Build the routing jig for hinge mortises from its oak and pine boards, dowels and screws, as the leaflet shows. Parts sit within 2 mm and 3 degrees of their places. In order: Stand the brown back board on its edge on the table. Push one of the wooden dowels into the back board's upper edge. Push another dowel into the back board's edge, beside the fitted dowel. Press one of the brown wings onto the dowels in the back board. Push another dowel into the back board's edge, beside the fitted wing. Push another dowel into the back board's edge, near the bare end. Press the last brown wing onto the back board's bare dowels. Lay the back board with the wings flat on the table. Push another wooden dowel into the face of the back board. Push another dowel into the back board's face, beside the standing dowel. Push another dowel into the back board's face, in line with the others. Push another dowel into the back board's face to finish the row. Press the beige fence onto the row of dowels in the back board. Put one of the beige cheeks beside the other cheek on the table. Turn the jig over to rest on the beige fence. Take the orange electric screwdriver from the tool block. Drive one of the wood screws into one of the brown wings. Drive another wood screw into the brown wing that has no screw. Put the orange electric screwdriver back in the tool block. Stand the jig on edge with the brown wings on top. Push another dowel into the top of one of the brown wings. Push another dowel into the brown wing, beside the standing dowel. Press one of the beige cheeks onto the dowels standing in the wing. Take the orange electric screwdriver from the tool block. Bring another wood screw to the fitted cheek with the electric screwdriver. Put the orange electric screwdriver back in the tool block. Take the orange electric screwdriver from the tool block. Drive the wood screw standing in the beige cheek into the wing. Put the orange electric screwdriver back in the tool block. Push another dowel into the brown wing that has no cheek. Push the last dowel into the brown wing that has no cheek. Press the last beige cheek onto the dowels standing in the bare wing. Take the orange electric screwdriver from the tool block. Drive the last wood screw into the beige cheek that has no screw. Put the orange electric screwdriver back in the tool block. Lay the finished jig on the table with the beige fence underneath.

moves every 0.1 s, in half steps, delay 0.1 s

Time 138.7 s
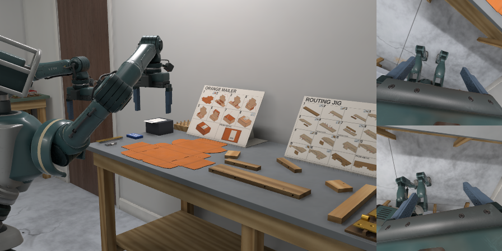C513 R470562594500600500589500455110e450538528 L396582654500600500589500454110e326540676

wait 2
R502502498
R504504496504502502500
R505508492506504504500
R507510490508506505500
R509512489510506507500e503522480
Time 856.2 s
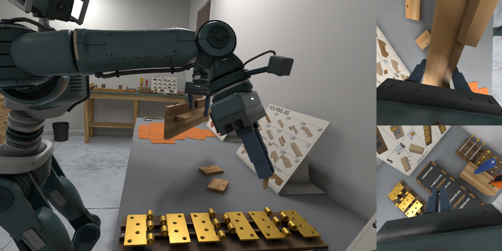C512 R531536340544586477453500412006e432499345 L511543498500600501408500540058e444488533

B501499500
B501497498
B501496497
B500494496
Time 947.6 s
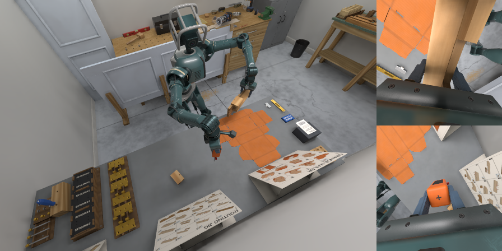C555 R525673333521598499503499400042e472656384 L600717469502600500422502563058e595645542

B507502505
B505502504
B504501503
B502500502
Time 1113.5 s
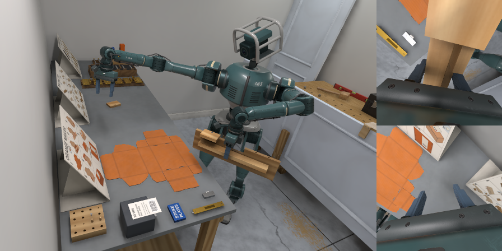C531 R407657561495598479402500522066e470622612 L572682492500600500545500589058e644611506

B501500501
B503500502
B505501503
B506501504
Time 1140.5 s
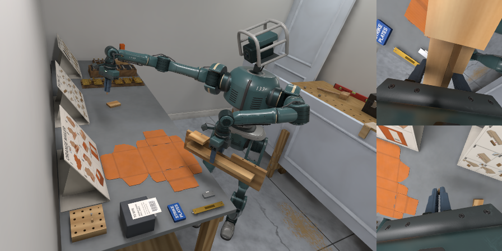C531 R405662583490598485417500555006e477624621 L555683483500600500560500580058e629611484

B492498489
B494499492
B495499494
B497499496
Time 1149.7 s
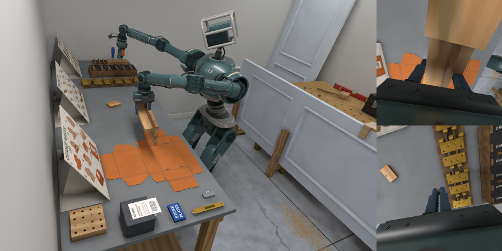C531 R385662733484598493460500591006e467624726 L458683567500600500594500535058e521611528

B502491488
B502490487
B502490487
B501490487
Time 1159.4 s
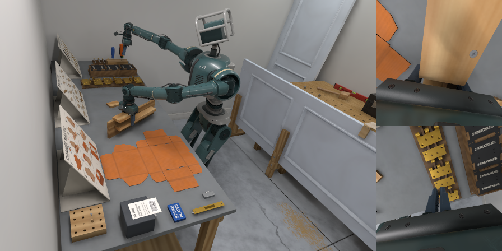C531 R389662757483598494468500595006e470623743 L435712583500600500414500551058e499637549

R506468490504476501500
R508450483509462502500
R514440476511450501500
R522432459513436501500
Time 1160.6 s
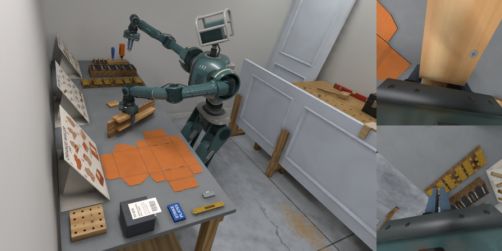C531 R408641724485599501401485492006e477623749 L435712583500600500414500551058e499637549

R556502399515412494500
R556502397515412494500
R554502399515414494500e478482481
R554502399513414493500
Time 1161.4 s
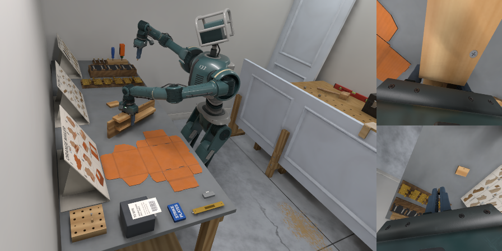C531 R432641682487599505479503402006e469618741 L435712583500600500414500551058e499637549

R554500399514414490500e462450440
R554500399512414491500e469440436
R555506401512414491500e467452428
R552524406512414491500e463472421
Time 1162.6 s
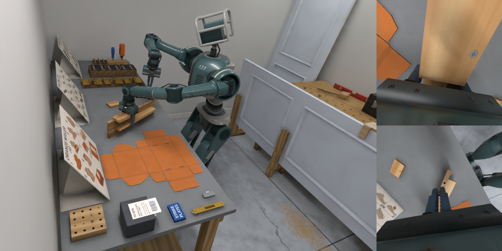C531 R458671636491599513599507512006e447615702 L435712583500600500414500551058e499637549

R502560493506454492500
R501546496503470495500
R502536499501482498500
R500522500
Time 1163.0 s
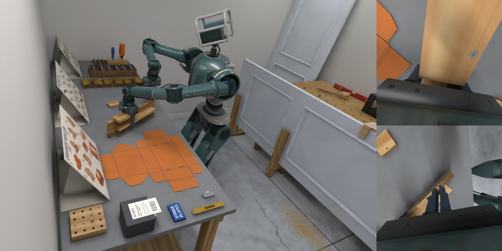C531 R460685634492599514589500545006e446622699 L435712583500600500414500551058e499637549

hold
R500500500500500500500
hold
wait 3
R499508498
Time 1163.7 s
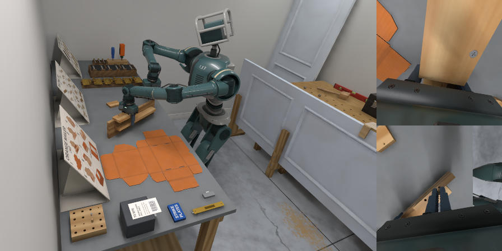C531 R460688635492599514587500549006e445623699 L435712583500600500414500551058e499637549

R499516496
R501518496
R499514498
R501512502
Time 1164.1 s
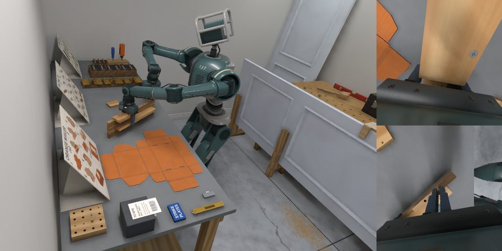C531 R460690634492599514587500549006e445625698 L435712583500600500414500551058e499637549

R499510504
R499508502
R498508501
R500508500
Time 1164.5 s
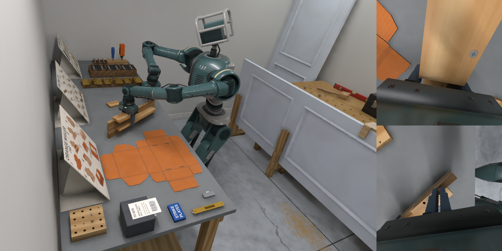C531 R460692635492599514587500549006e445626698 L435712583500600500414500551058e499637549

R500506500
hold
hold
hold
R500504500500500500514
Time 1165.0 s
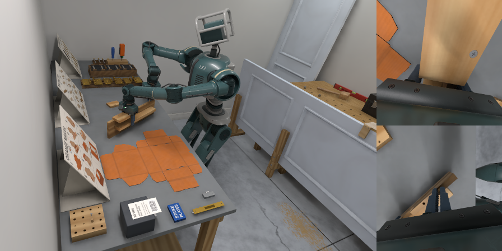C531 R459693634492599515587500549006e445626698 L435712583500600500414500551058e499637549

hold
R500502500
hold
R500490500
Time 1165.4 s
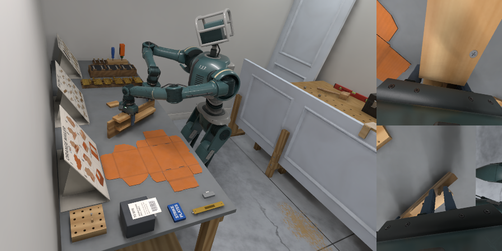C531 R459694635492599515587500549020e445627698 L435712583500600500414500551058e499637549

R500474500
R495470495
R482482488
R480496487
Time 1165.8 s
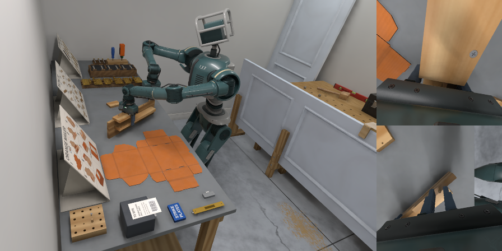C531 R459690634492599514587500549020e445625698 L435712583500600500414500551058e499637549

R488504493
R497512497
R500518500
R500520500
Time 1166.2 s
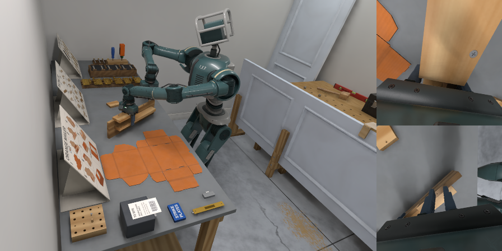C531 R456690632492599515587500549020e445625697 L435712583500600500414500551058e499637549

R500526500
R500530500
R500532500
R500536500
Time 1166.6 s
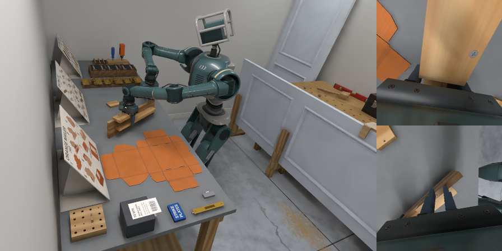C531 R456692632492599515587500549021e445626696 L435712583500600500414500551058e499638548

R500542500
R500542500
hold
R498530501 L498500501498500499500
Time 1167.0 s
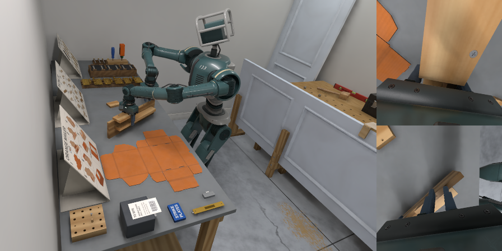C531 R456694632492598515587500549021e445627696 L435712583499600501414499551058e499638548

R499518502
R501512502
R500512500
hold
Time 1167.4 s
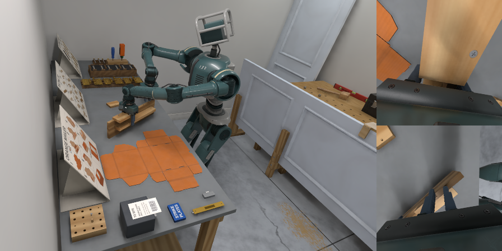C531 R456694632492599515587499549020e445627696 L435712583500600500414500551058e499638549

hold
R500520500
R500528500
R500534500
R500540500
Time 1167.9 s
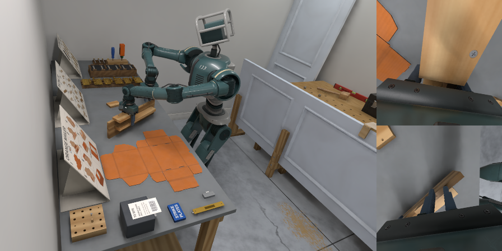C531 R456694632492599515587500549021e445627696 L435712583500600500414500551058e499638549

hold
hold
R501524502
R501512502
R498508501
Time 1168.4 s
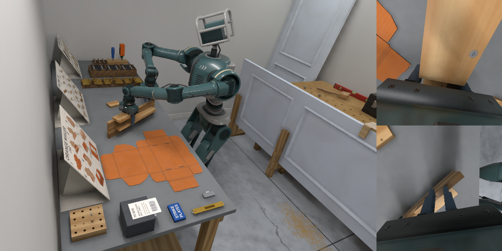C531 R456694632492598516587499549021e445628696 L435712583499600500414499551058e499638548

R500508500
hold
hold
L500500500
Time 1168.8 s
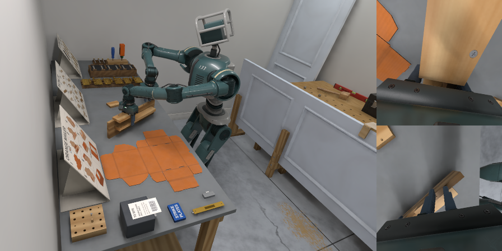C531 R456694632492599515587500549020e445628696 L435712583500600500414500551058e499638549

hold
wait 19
R500504500498500501520
R499482502e502482508
R494456510498500499500
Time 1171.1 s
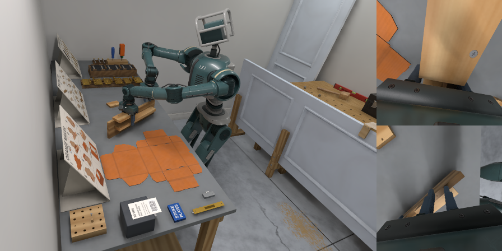C531 R456694632492599514587500549023e445627697 L435712583500600500414500551058e499637548

R471448530495500497500
R448460555495500497500
R434482573495500497500
R428500581495500497500
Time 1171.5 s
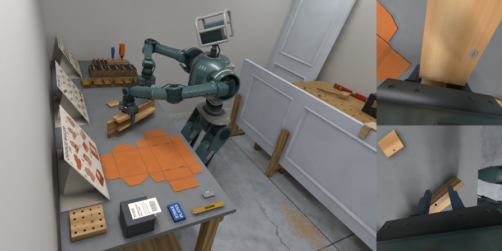C531 R449685640493599511587500549040e447623706 L435712583500600500414500551058e499638549

R425508584495500495500
R424510582495500495500
R426510581495500497500
R424510582496500499500e532506550
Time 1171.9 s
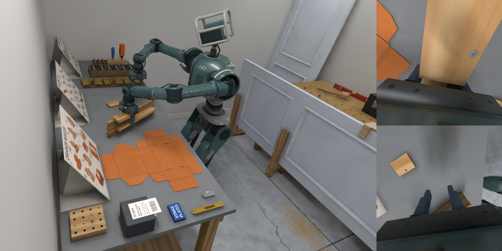C531 R433686657497600507587500549040e454626724 L435712583500600500414500551058e499638549

R426508581495500497500e530500542
R428508579495500497500
R431508576495500497500
R437508568495500497500
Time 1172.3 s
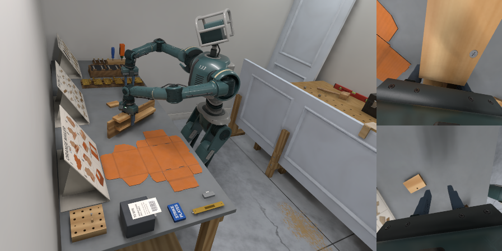C531 R417688674499600503587500549040e460627733 L435712583500600500414500551058e499637549

R450506554496500499500
R462504543
R479502522
R494502508500500500500
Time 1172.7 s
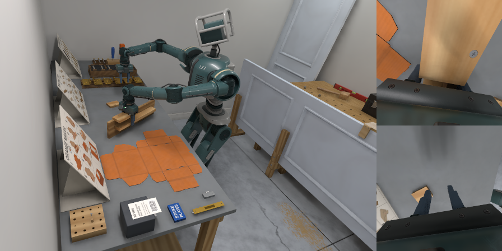C531 R407689685500600500587500549040e462628735 L435712583500600500414500551058e499637549

hold
R500500500
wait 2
L500500500500500500510
L500502500500500500504
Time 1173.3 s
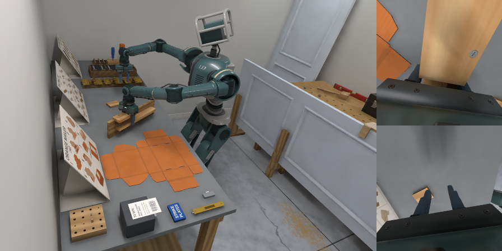C531 R407689685500600500587500549040e462628735 L435712583500600500414500551058e499637549

hold
hold
hold
L500498500
L507498511
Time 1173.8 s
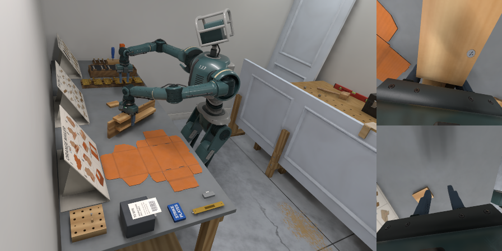C531 R407689685500600500587500549040e462628735 L435712583500600500414500551062e499638549

L518498530
L526500543
L526500543
L518500530
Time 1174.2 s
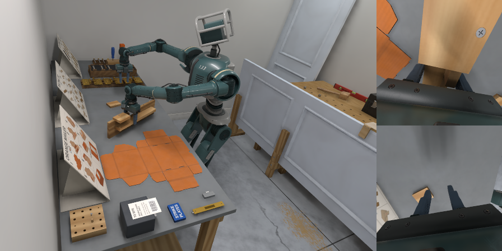C531 R407689685500600500587500549040e462628735 L438712588500600500414500551062e499637549

L510500516
L503500505501500498460
L501500502501500498460
L501500502500500500460
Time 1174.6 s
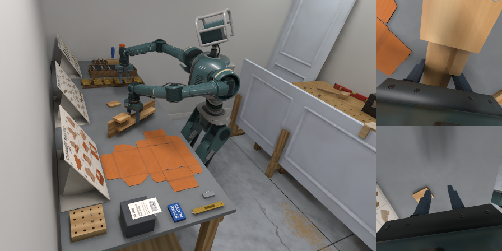C531 R407689685500600500587500549040e462628735 L441711593501600500414500551062e499637549

hold
hold
L500500500500500500460
L500500500500500500460
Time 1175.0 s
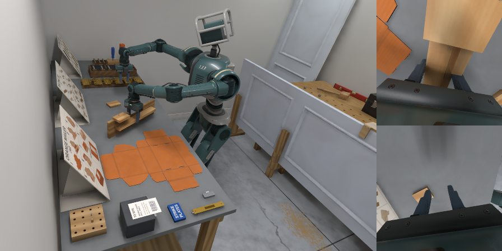C531 R407689685500600500587500549040e462628735 L441711593500600500414500551058e499637549

L500500500500500500460
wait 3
L500476500
L500448500
L498416501
L501404502
